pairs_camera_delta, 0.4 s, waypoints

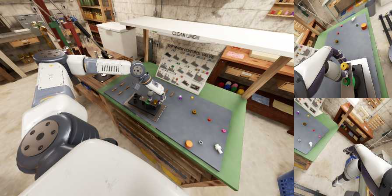R 421 213 86, 0 68 73, 60 -58 54, 96, tips 15 -12 123, 21 106 124, 4 106 125, -13 107 122, -28 104 102. L 51 19 585, -1 69 73, -98 -14 11, 28, tips 15 -25 124, 24 -68 125, 6 -67 125, -10 -41 61, -21 -39 55. Base. Head 37 47. Camera 1403, 0 -68 -73

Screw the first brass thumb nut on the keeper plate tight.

R: position x=+0 y=+0 z=+0 | L: position x=+0 y=+0 z=+1 rotation rx=+0.6 ry=-25.3 rz=-26.9 grip=+1 thumb thumb_x=+1 thumb_y=+0 thumb_z=+1 index index_x=+0 index_y=-1 index_z=+0 middle middle_x=+0 middle_y=-1 middle_z=+1 ring ring_x=+0 ring_y=+0 ring_z=+2 little little_x=+0 little_y=+0 little_z=+3 | base forward=+0 left=+0 turn_left=+0.0 | head pan=-0.1 tilt=+0.0
